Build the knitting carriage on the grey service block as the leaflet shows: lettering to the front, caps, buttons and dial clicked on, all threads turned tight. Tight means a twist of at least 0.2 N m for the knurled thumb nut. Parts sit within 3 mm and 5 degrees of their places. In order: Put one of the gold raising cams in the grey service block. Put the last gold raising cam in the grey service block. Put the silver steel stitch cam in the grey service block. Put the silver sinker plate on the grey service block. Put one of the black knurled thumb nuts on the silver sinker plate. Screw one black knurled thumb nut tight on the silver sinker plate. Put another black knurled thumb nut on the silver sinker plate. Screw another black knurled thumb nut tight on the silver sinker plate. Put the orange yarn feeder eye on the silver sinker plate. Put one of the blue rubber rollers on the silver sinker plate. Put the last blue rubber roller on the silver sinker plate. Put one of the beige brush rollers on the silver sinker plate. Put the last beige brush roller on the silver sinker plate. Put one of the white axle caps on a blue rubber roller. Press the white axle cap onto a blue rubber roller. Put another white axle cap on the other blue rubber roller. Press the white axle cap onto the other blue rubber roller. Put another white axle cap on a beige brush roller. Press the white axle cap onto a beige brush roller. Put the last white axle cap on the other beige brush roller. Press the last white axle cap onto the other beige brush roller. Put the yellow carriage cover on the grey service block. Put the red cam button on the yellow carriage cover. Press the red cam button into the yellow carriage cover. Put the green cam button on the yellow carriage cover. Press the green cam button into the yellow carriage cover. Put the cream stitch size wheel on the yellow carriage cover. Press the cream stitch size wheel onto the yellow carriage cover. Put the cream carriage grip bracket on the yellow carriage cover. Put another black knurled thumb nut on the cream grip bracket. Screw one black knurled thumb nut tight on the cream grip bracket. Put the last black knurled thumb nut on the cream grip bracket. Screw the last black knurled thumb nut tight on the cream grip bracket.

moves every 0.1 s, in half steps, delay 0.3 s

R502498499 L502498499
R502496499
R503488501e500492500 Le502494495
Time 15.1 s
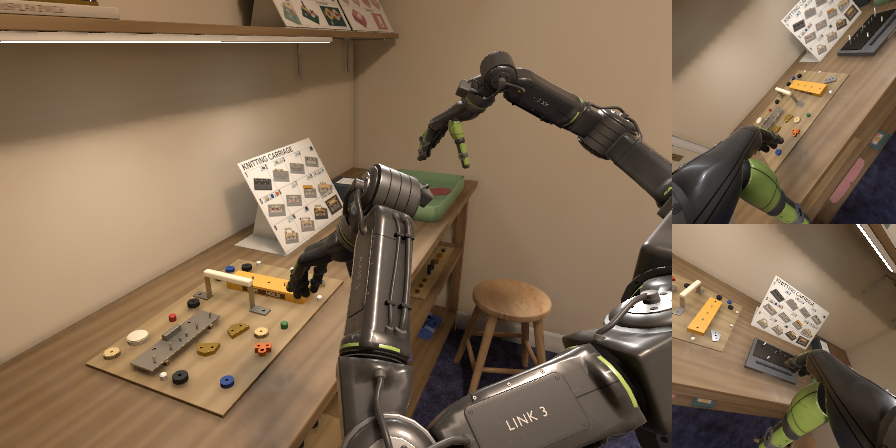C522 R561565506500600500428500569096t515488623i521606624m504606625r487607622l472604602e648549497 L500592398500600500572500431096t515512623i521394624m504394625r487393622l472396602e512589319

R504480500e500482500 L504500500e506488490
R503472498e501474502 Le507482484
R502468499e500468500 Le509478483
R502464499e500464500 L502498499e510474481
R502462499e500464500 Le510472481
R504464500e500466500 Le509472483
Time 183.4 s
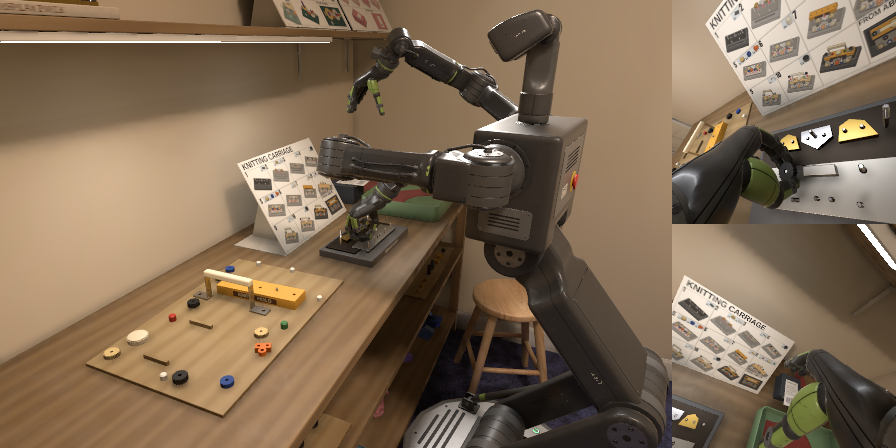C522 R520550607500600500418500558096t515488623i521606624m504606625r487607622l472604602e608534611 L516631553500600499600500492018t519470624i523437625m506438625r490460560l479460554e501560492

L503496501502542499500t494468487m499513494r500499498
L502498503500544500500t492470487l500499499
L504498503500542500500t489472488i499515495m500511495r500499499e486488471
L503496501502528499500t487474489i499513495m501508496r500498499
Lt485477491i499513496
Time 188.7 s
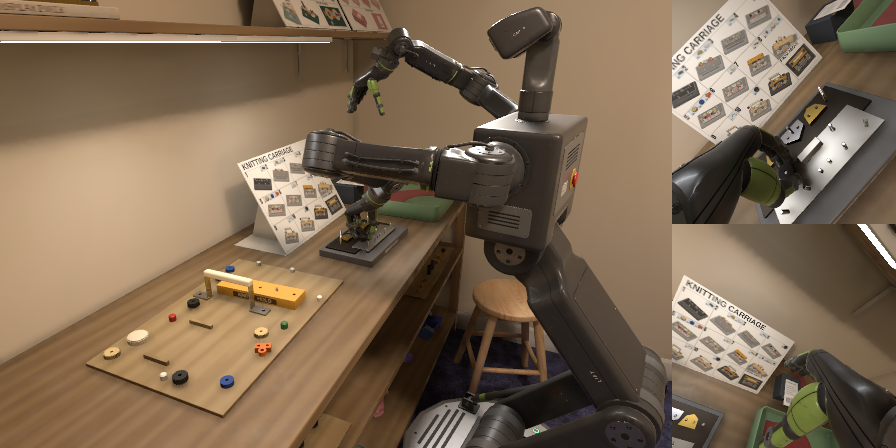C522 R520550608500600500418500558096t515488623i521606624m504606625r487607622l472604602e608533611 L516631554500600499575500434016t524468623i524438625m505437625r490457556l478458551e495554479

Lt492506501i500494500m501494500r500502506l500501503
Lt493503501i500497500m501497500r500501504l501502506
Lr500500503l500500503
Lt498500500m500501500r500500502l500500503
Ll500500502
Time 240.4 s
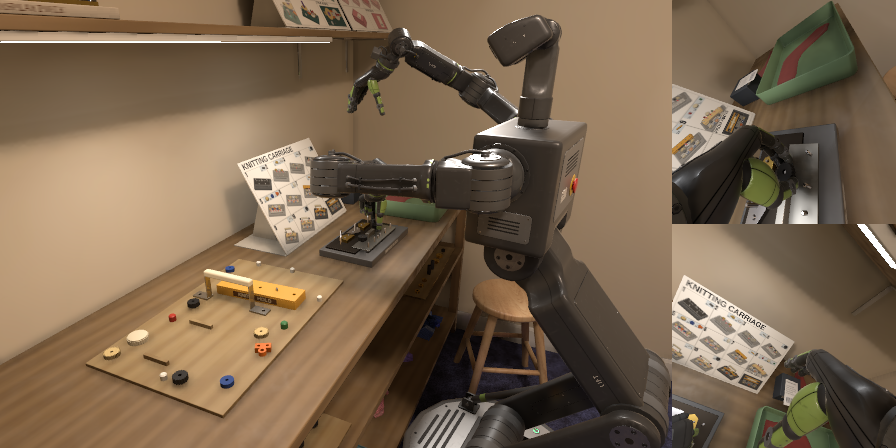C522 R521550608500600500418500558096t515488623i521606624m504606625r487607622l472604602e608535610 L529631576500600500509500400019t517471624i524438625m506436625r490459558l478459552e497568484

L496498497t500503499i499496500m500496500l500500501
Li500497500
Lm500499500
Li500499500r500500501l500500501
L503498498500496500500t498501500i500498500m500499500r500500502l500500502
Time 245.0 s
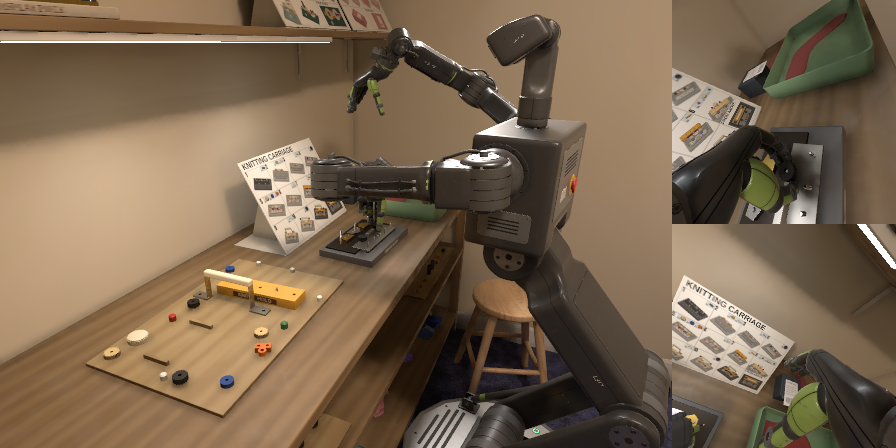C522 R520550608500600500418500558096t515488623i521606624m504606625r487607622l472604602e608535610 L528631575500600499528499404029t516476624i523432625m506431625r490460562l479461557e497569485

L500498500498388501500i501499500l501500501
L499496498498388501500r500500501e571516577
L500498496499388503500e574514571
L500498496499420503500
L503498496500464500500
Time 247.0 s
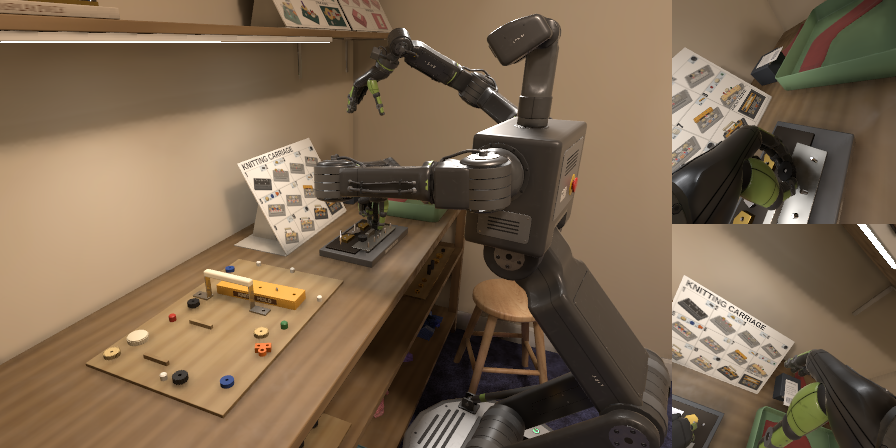C522 R520550608500600500418500558096t515488623i521606624m504606625r487607622l472604602e608535610 L528631575499600499530499405018t516470624i523437625m506437624r490460562l479460557e499571488

Lt498496499i499503499m500501500r500499497l500500498
Lt498497499i500502499l500500498
L501496497t498498499i500501499m500499500l500499499
Lt499498500i500501500m500500499r500499500
Lt500499500m500501500r500500501l500500501
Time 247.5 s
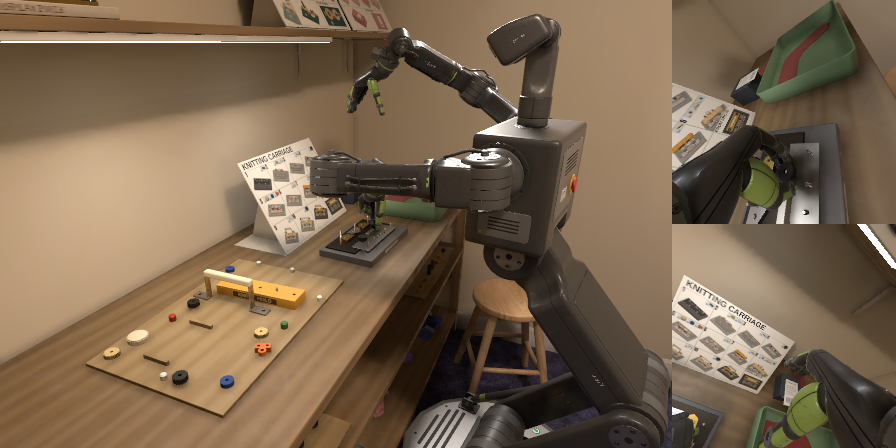C522 R520550608500600500418500558096t515488623i521606624m504606625r487607622l472604602e608535610 L528631576500600500510500400020t516472624i524437625m506436625r490459558l479460553e497567484

Lt501501500i500499500m500499500r500501501
Lt501503500i500496500m500497500
Lt500503500
hold
Li500498500m500498500r500500502l501501502
Ll501502503
L501498497500484500500m500499501r499499504e503516505
L501498497498444501500t499500500r500500504l500501503e513532523
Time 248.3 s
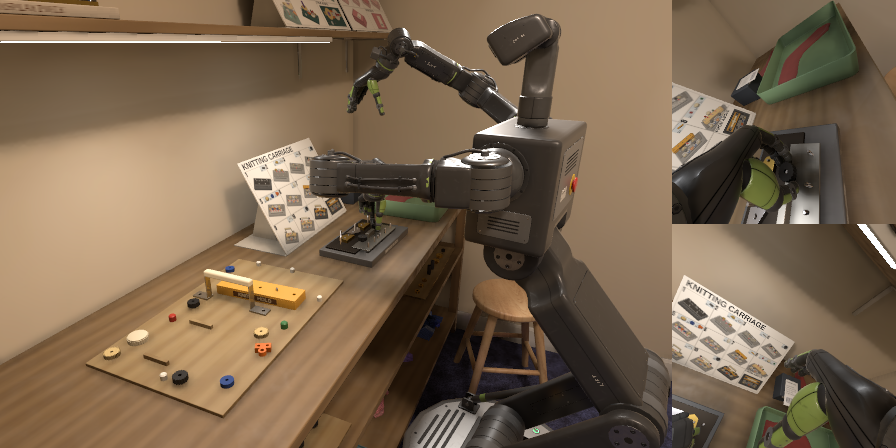C522 R520550608500600500418500558096t515488623i521606624m504606625r487607622l472604602e608535610 L528631576500600500510500400028t516476624i524432625m506432625r490460559l478459553e497567484

L503496496498408501500r500500504
L502492499501392502500r500501503l500500502
L501496502501388502500r500500502e553522578
L500498500499386503500l500500501
L499498498498388501500l500500501e567516579
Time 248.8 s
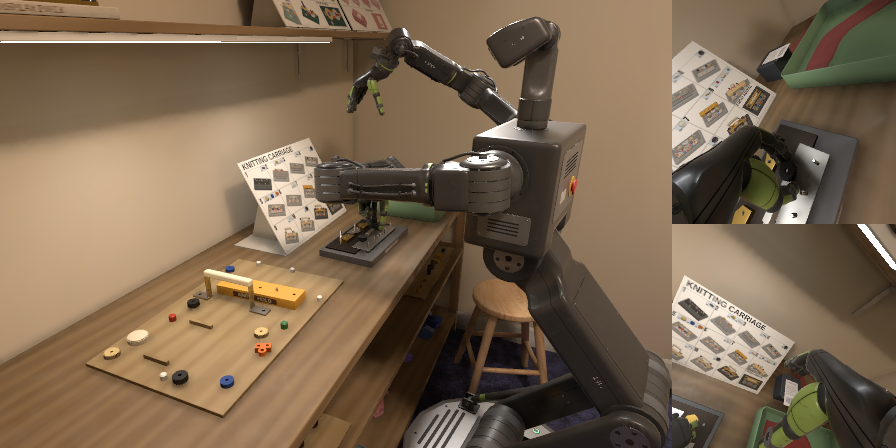C522 R520549607500600500418500558096t515488623i521606624m504606625r487607622l472604602e607535610 L528630575500600499554499416030t515476624i524431625m506431626r490460564l479461558e499572488

L501500497498386501500e571510575
L499496498499400503500
L501498497499444503500
hold
L500498496500498500500m500499500
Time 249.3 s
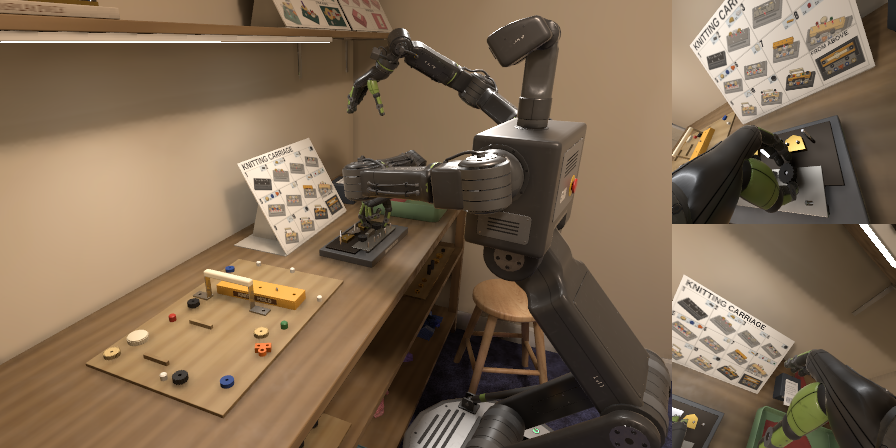C522 R520550608500600500418500558096t515488623i521606624m504606625r487607622l472604602e607535610 L528630576500600500600500505030t515476624i524431625m506431626r490460566l479461559e515577508

hold
Lt500495500i500505500m500505500
L501500497m500505500
L501502497500514500500t500498500i500501500m500501500
L501500497500556500500t501490497i499503499m500503498r500500499l500499499
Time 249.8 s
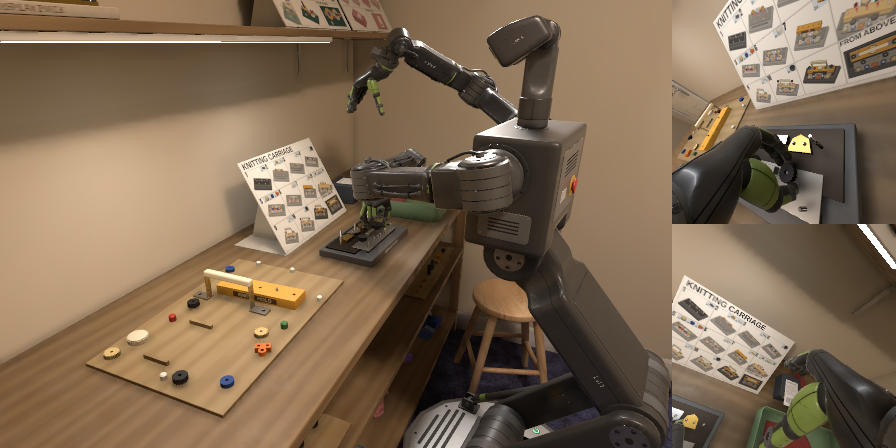C522 R520550607500600500418500558096t515488623i521606624m504606625r487607622l472604602e607535610 L528631575500600500598500521030t515476624i524431625m506431626r490460566l479461559e520578512

L501498497502594499500t501488497i499504499m500504498r500500497l501500497
L500498496502610499500t501487496i499505498m500506497l501499497
L500498496500610500500t501481494i499508498m500508497r500500497
L500496496500612500500t500482494i499507498r500500497l501500498
L501496497502610499500t499480494i499509498m499509497l500500498
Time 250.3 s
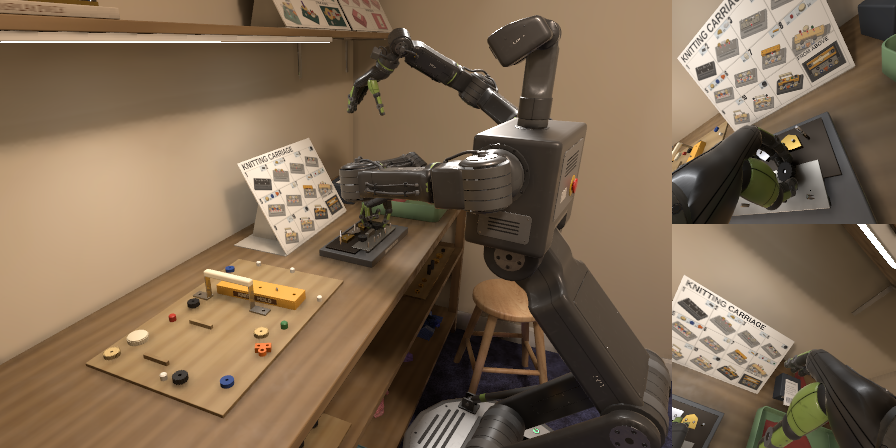C522 R521550608500600500418500558096t515488623i521606624m504606625r487607622l472604602e607535610 L528631576500600500596500472020t516471624i523436625m506435625r490460564l479461558e513577506

L499496498502606499500t499481494i499509497r500500497l500500498
L499496498502596499500t499483494r500500497l500500498
L497496499504560500500t498485496i499507498m500507498l500499498
Lt498488496i499506498m501506498r500499498l500499498
L497496499502504499500t498489497i499505499m501505499r499499498
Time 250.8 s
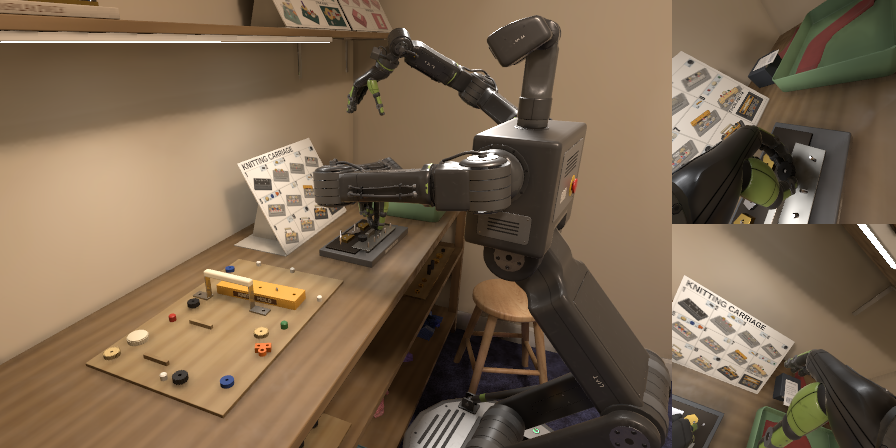C522 R520550608500600500418500558096t515488623i521606624m504606625r487607622l472604602e607535610 L528631575500600499527499404018t517470624i524437625m505436624r491460560l479460554e499573487

Lt498490497i499504499m500504498l500499499
L499496498t498491498i499503500m500504499r499499499l500499499
Lt498494498i499502499m500503499r500499499
Lt499498500i500501500m500501500
Lt500501500i500499500m500499500r500501501l500501501
Lt500503500i500497500m500497500r500501501
Lt500503500i500496500m500496500
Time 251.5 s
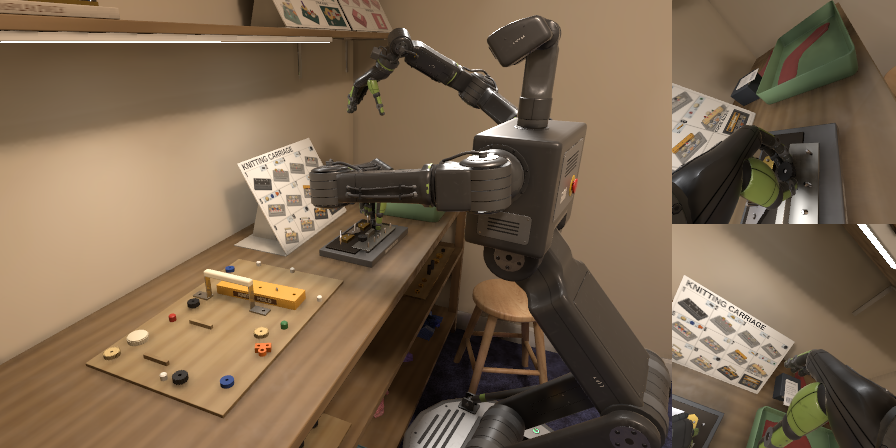C522 R520550608500600500418500558096t515488623i521606624m504606625r487607622l472604602e608535610 L528631575500600500510500400021t516472624i524436625m506435625r490458556l478458551e497573483

hold
Lr500500501
Lt499501500i500499500r500501503l501501502
L502498499500496500500i500499500r500500506l501502503
L503498496500458500500r500500505l501501505e511524515
L503496496497414499500r500501503
L502494499500394500500r500500502l500500503
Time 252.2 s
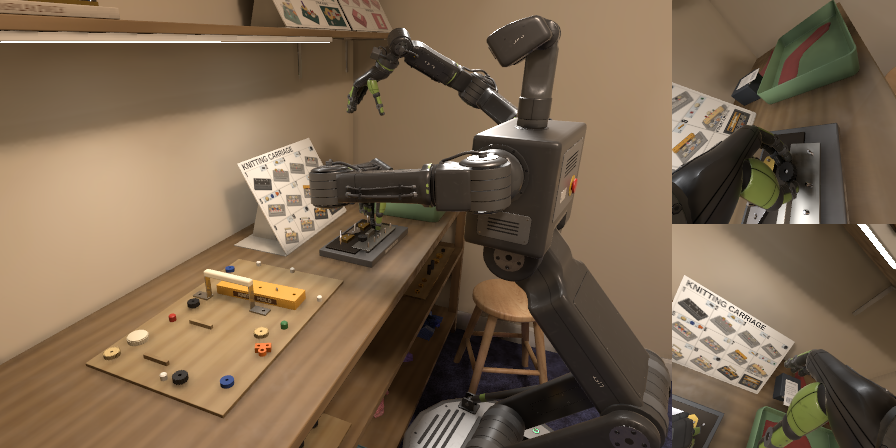C522 R520550608500600500418500558096t515488623i521606624m504606625r487607622l472604602e608535610 L528631575500600500510500400028t516475624i524432625m506431625r490460559l478460553e497573483

L501494502501390502500r500500502
L500498500499386503500l500500502e557510582
L500498500498386501500r500500502
L501498497498388501500e572506579
L500498496498394501500e567486570
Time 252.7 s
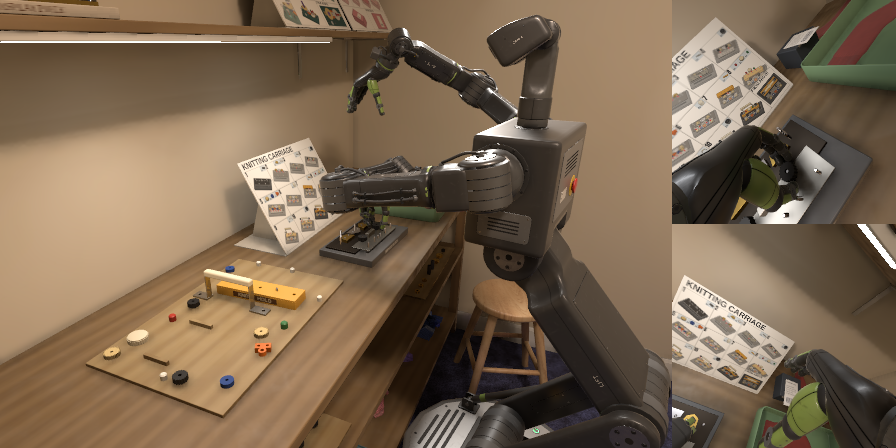C522 R520550608500600500418500558096t515488623i521606624m504606625r487607622l472604602e608535610 L528631575501600500574500432029t515475624i524431625m506431625r490460564l479461558e504579494

L501496497499430503500
L501496497499474503500
hold
hold
L501500497t500496500i500505500m500505500
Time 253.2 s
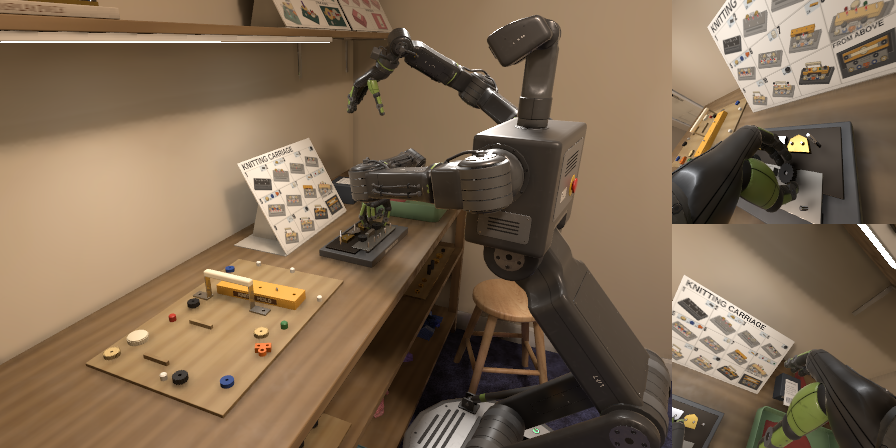C522 R521550608500600500418500558096t515488623i521606624m504606625r487607622l472604602e607535610 L528631576500600500598500518029t515475624i524431625m506431625r490460566l479461560e520579511

L501502497500508500500t500490498i499505499m500505498r500499499l500500499
L501500497502546499500t502476493i498511497m500511496r500500497l500500498e468486476
L501498497502588499500t504465485i498516494m499515493l501500497
L500498496500610500500t502473489i499511496m500511495r500500497l501499497
L498498497500612500500t502475491i499511497m500512496r500500497e431470426
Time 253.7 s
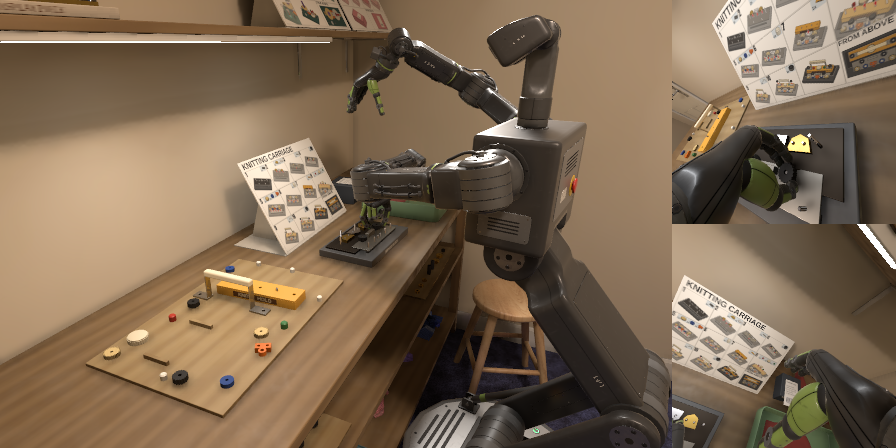C522 R520550608500600500418500558096t515488623i521606624m504606625r487607622l472604602e607535610 L528631575500600499598500518023t515473624i524435625m506434625r490460566l479461559e520579512

L498496497502612499500t501476491m500511496r500500497l501499498
L498496497502612499500t500478493i498509498m500510497r500500497l500500498
L500498496502610499500t500482494i499507498m500507497r500500497l500500498e458484429
L498498497502604499500t499487496i499505498m500505498l500500498e470470446
L499496498503568501500t498491498i499504499m500504499r500499497l500499498
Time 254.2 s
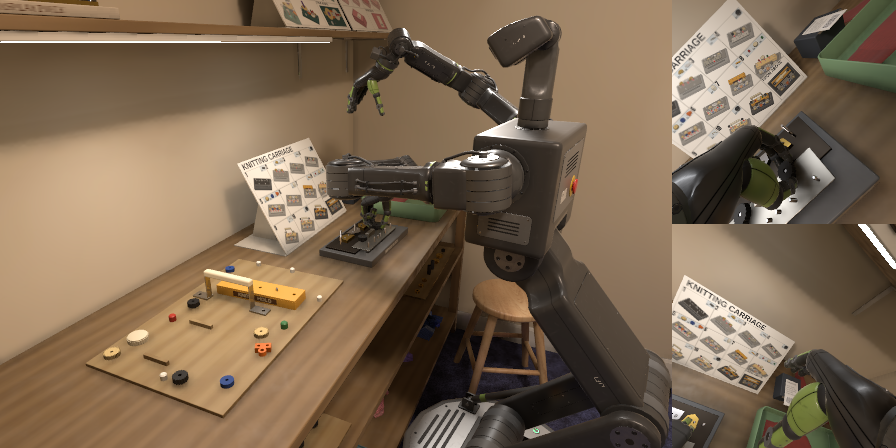C522 R520550607500600500418500558096t515488623i521606624m504606625r487607622l472604602e607535610 L528631575500600499573499432018t517470624i524437625m506436624r490460561l479460556e503572495

L499496498504528500500t498492498l500499498
Lt498492498i499504499m500504499
Li500503499r499499499l500499499
Lt499493498i500502499m500503499
Lt499497500i500501500m500501500r500499500
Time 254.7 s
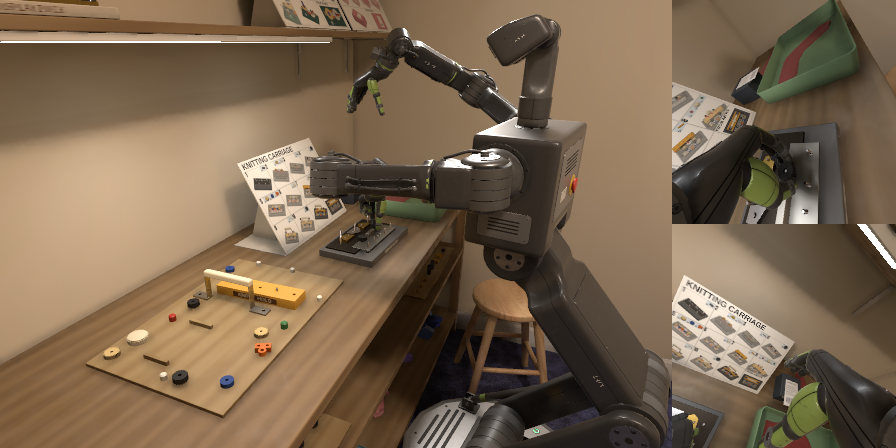C522 R520550608500600500418500558096t515488623i521606624m504606625r487607622l472604602e608535610 L528631575500600500510500400020t516470624i523436625m506435625r490459557l479459552e497568484

Lt500501500i500499500m500499500r501501500l500501500
Lt500503500i500497500m500497500
Lt500503500i500496500m500496500
Lm500497500
L501498497500498500500t500502500i500499500m500499500r500500501l501500501
L503496498498466501500t499501500r499500504e507520512
L503496498498422501500t499501500i500499500r499500507l501501505
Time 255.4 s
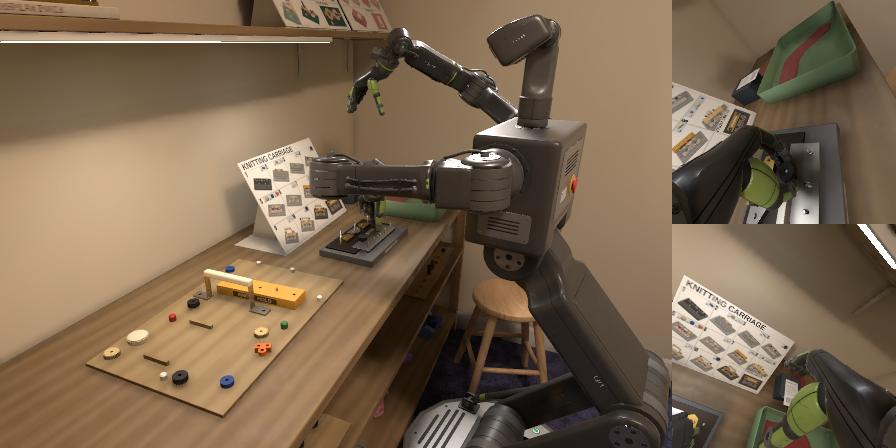C522 R520550608500600500418500558096t515488623i521606624m504606625r487607622l472604602e608535610 L528631575500600500510500400025t516473624i524433625m506432625r491460557l478459551e497568483

L503496498500396500500l500501504
L502494499500390500500m500499500r500500504
L500496500500388500500r500500502l500500502e556518579
L500498500499386503500r500500502
L500498500499388503500r500500502l500500502e573514581
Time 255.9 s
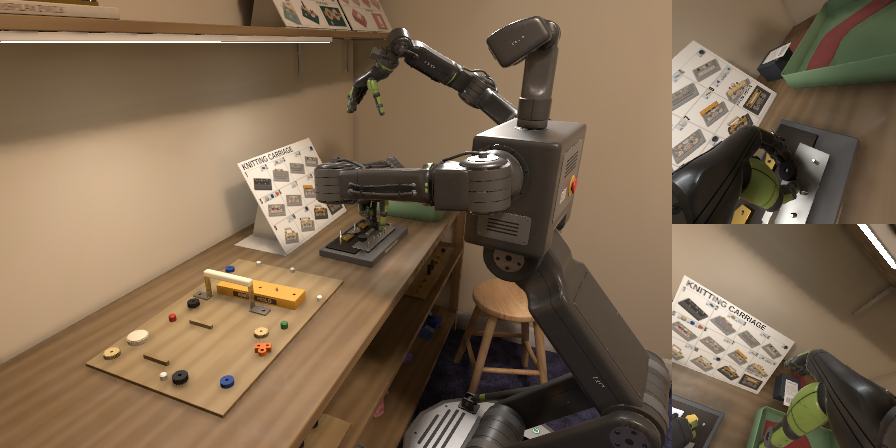C522 R520550607500600500418500558096t515488623i521606624m504606625r487607622l472604602e607535610 L528631575500600500555499416029t515475624i524431625m506431625r490460563l479460555e500573490

L501498497499388503500l500500502
L501496497499420503500e555508549
L503498496498466501500
Ll501501501
hold
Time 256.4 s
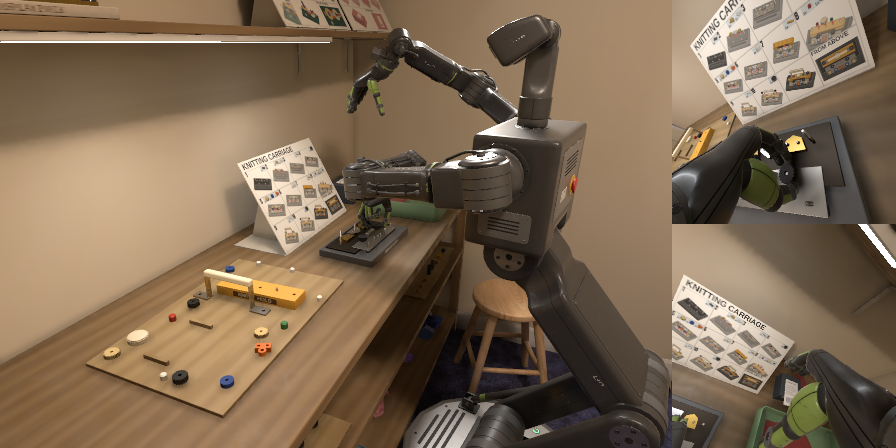C522 R520550608500600500418500558096t515488623i521606624m504606625r487607622l472604602e608535610 L528630576500600500600500506030t515476624i524431625m506430625r490460566l478460558e517578509

Lt500497500i500501500m500502500
L501500497t500495500i500504500m500504500
L501502497500502500500m500504500
L501500497502534499500t500501500i500504500m500504500
L501500497502578499500t500495499i499500500m500501500
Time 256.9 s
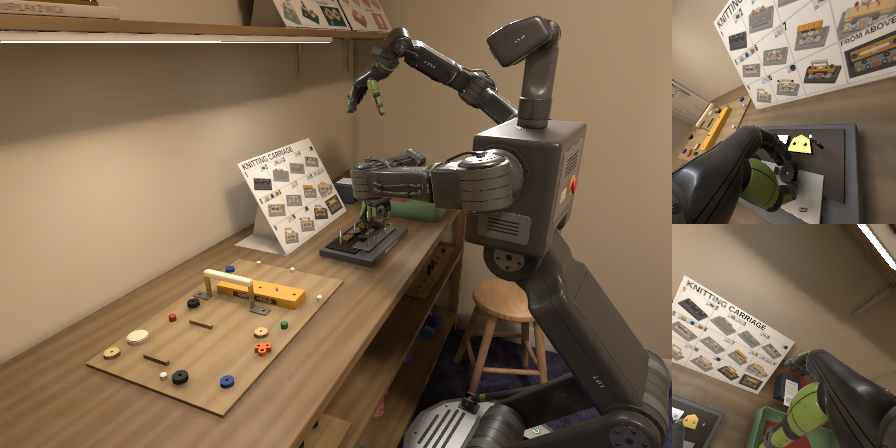C522 R520550607500600500418500558096t515488623i521606624m504606625r487607622l472604602e607535610 L528630575500600499598500521029t515475624i524431625m506431625r490460566l479461560e520578512

L502498495500604500500t501486496i499503499m500504498r500500497l500500498
L502498495500612500500t502478493i499507498m500507497e433492425
L501496497502612499500r500500497l501500497
L501496497502610499500t500481494i499508498m500509497r500500497l501499497
L499496498502610499500t499482494r500500497
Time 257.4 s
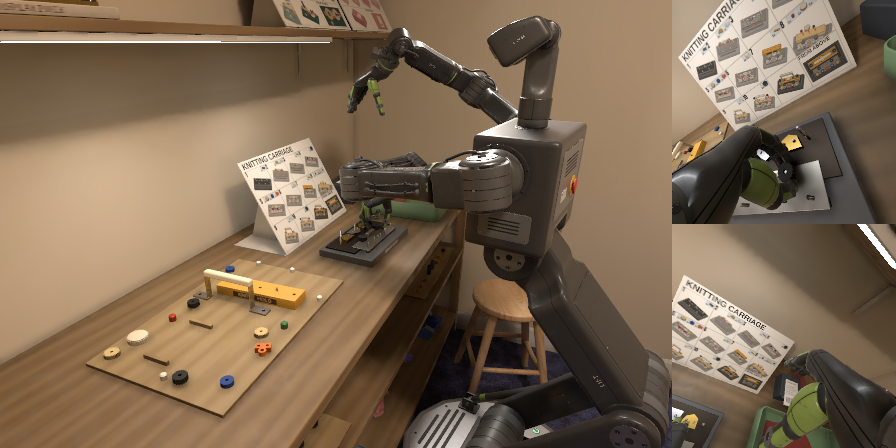C522 R520550608500600500418500558096t515488623i521606624m504606625r487607622l472604602e607535610 L528631575500600500596500473021t516472624i523435625m506435625r490460566l479461559e511576504

L499496498502604499500t499483495m499508497r500500497l500500498
L500496500502578499500t498485495i499507498r500500497l500500498e481480465
L500494500503538498500t498486496i499506498m500507498l500500498
L500494500502512499500t498488496m500506498r500499497l500499498
Lt498489497i500505499m500505498l500499498
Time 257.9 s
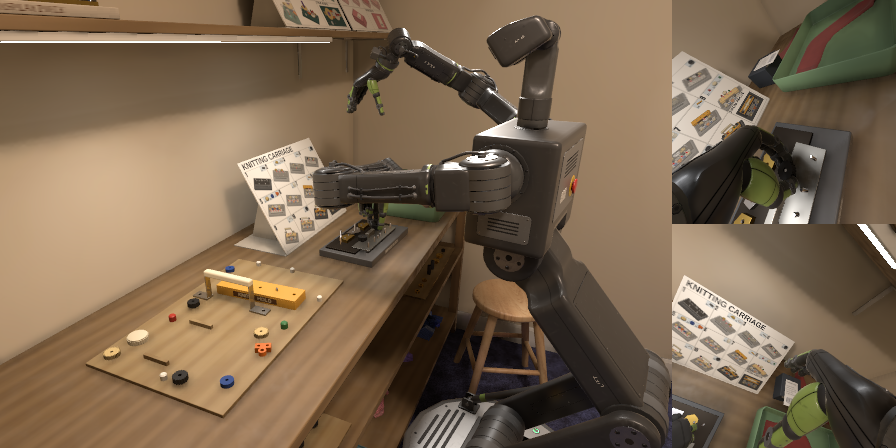C522 R520550608500600500418500558096t515488623i521606624m504606625r487607622l472604602e607535610 L528631575499600499527499404019t517469624i523435625m506436625r490460561l479460555e498574485

L500496500i500504499m500505498
Lt499494498i500502499m500503499
Lt500499500i499500500m501500500r500501501l500501501
Lt500501500i499498500m500498500
Lt500503500i500496500m500496500
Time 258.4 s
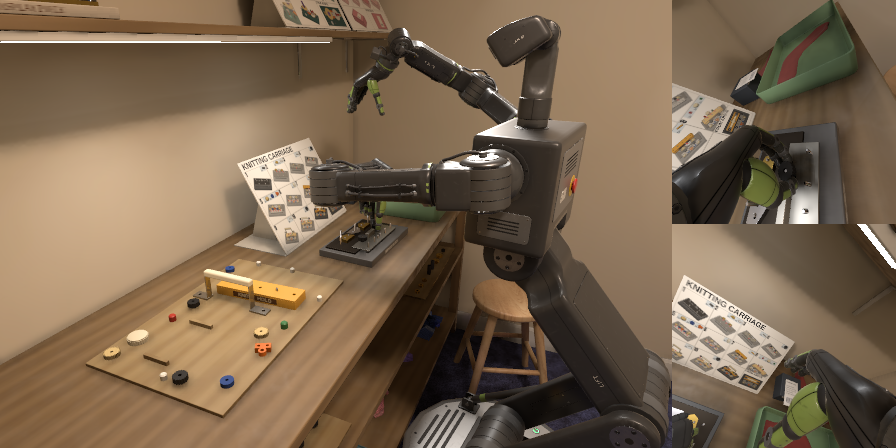C522 R520550608500600500418500558096t515488623i521606624m504606625r487607622l472604602e608535610 L528631575500600500509500400019t517470624i523436625m506436625r490459557l479460552e497572483

hold
Li500499500
Li500501500
Lt499501500i500501500r500500503l501500502
L503498496500480500500i500499500m500499500l500500502e506522506
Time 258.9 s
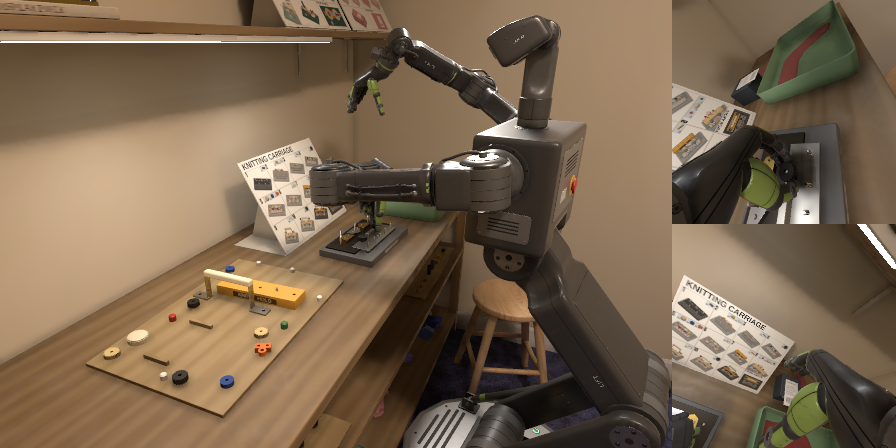C522 R520550608500600500418500558096t515488623i521606624m504606625r487607622l472604602e608535610 L528631576500600500510500400027t517474624i523432625m506432625r491460558l478460553e497572483

L503496496500436500500l500500504e517540523
L501496497500400500500t499501500r500500502
L502496499500390500500r500500502l500500503
L502498499498388501500r500500502e552510581
L500498500499388503500r500500502l500500502e561502585
L499498498499386503500r500500502e567506579
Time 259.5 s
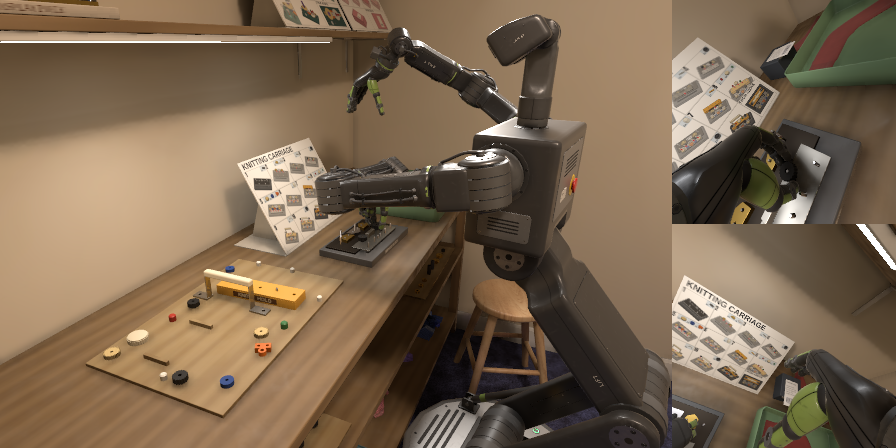C522 R520549607500600500418500558096t515488623i521606624m504606625r487607622l472604602e608535610 L528631575501600500558500419029t516475624i523432625m506431625r491461562l478461557e500578488

L499498498498388501500e569494574
L501498497498410501500r499499502l501500501e558486559
L501496497499452503500
hold
L500498496500498500500
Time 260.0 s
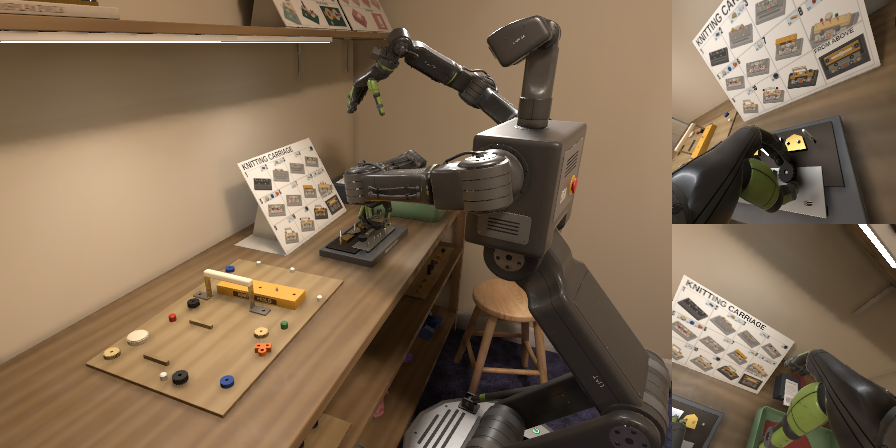C522 R520550608500600500418500558096t515488623i521606624m504606625r487607622l472604602e607535610 L528631576501600500600499508029t515475624i523431625m506431625r491461565l478461559e516580508

hold
hold
L501500497t500496500i501503500m500504500
L501502497500508500500
L501500497500548500500t500496500m500504500
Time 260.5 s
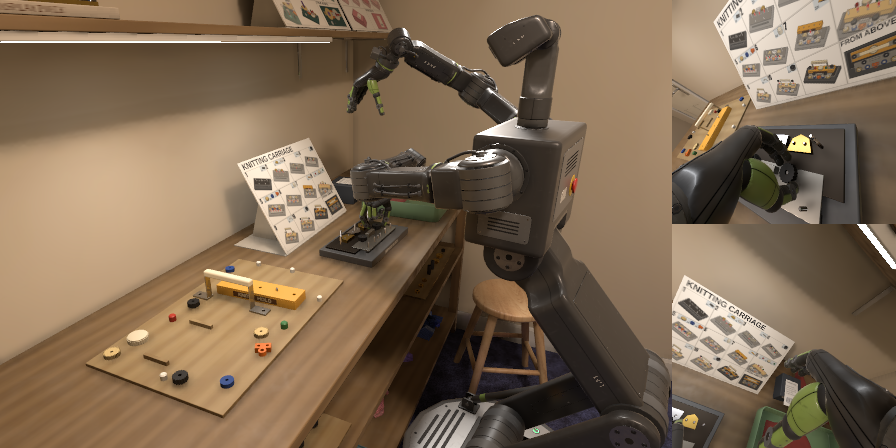C522 R520550607500600500418500558096t515488623i521606624m504606625r487607622l472604602e607535610 L528630575500600500598500521029t515475624i523431625m506431625r490460566l479461560e520579512

L501498497500588500500i500499501m500501500e443478452
L500498496500608500500t501487496i499504499m500505498r500500498l500500498
L500498496500612500500t502476491i498510497m500510495r500500497e435476429
L500498496502612499500t501473490i498512496m500511495l501500497
L501496497502612499500m500511496r500500497e447480422
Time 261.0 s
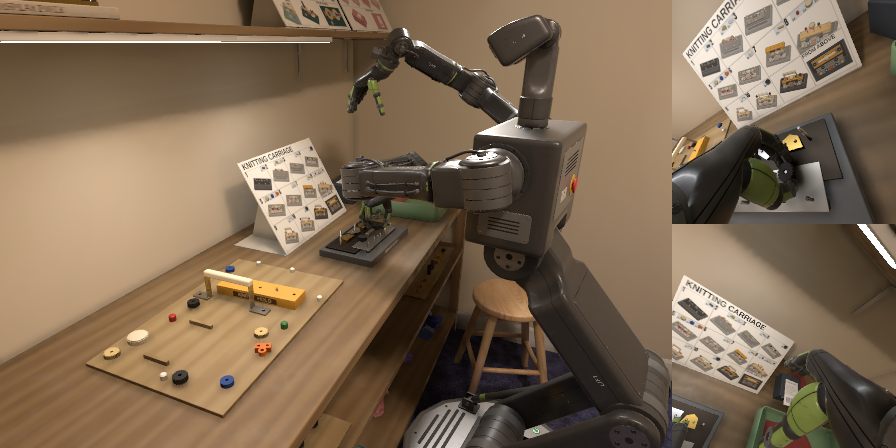C522 R521550608500600500418500558096t515488623i521606624m504606625r487607622l472604602e607535610 L528631575500600500597500477023t516473624i524433625m506435625r490460566l479461560e514577507

L499496498502608499500t499477492r500500497l501499497
L499496498502602499500t499479492i499510497e470474446
L499494498503568498500t499481494i499508498m500509497r500500497l500500498e482474469
L500494500503526498500t498484495i499507499m500507498r500499497l500500498
L500494500502506499500t498487496i499506499m500506498l500500498
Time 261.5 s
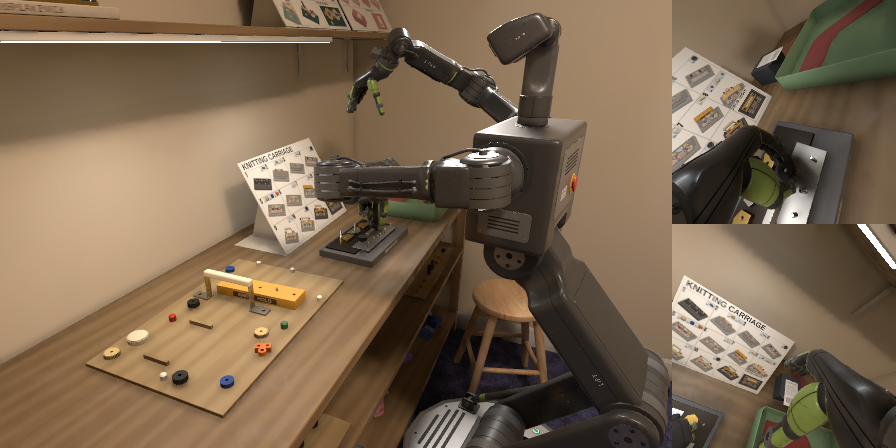C522 R520550608500600500418500558096t515488623i521606624m504606625r487607622l472604602e608535610 L528631575500600499530499405018t518469624i523436624m506436624r490460561l479460556e499571487

Lt497492498i500503499m500504499r500499497l500499498
L500496500t498494498i500501499m500503499r500499498l500499498
Lt498495499m500502500
Lt499497499i500501500m500501499r500500501l500501500
Lt501500500i500500501m500499500l500501501
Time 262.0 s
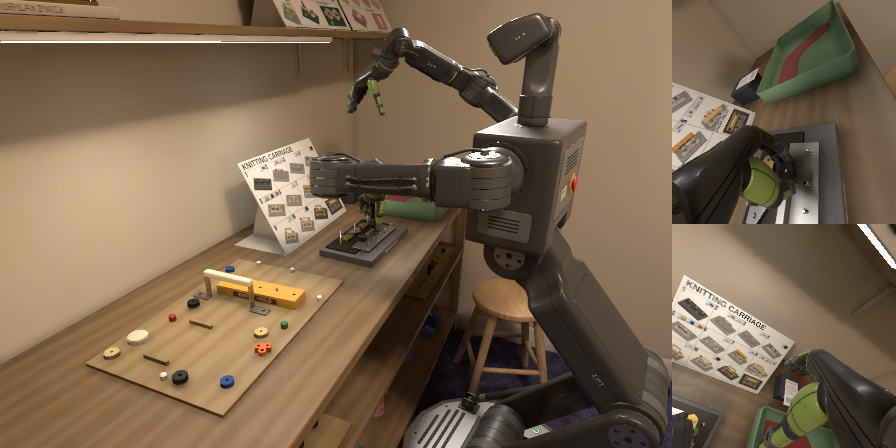C522 R520550608500600500418500558096t515488623i521606624m504606625r487607622l472604602e608535610 L528631575500600500510500400020t517470624i524436625m506436625r490459557l478459553e497568484

Lt500502500i500497501m500497500
Lt500503500i500496500m500496500
Lm500497500
hold
Lt499501500r500500502l501500502
L503498496500498500500r500502503l500500503
L503498496498464501500t498501500r500501506l500500503e507524512
